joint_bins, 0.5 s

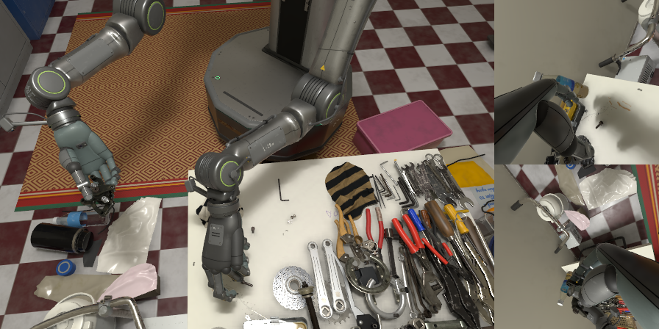R joints 45 -4 55 47 -68 121, 802 84 249, 36 93 1, -3 2 -100, 2, tips 17 44 148, 25 63 149, 4 63 148, -15 62 144, -33 62 130. L joints 25 7 79 -27 -75 18, 697 385 103, -11 40 -91, -94 -34 -3, 94, tips 18 1 148, 28 -112 149, 7 -110 149, -12 -48 78, -25 -47 71. Torso joints 392. Camera 807 519 830, -40 -34 -85, -64 77 -1

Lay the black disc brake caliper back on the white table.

128 128 128 128 128 128 0 128 128 128 128 128 128 128 128 128 128 128 128 128 128 128 141 130 160 163 97 109 174 128 125 128 129 132 128 128 131 128 128 128 128 128 128 128 128
